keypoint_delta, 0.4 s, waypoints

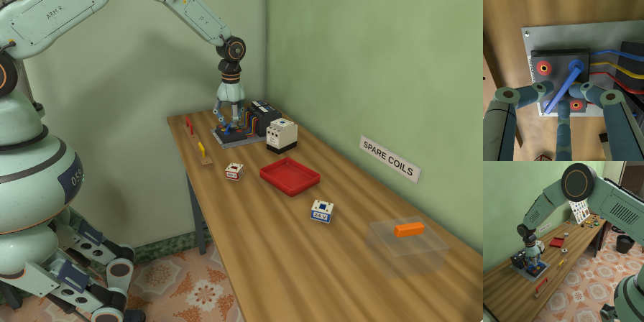R -56 412 965, -6 100 2, 97 6 -22, 22, tips 0 -23 146, 14 9 145, -14 9 145. Base. Camera 462, -2 51 86, 100 5 0

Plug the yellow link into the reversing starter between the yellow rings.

R490459480491500495505501502t500501500i505502501m496502501
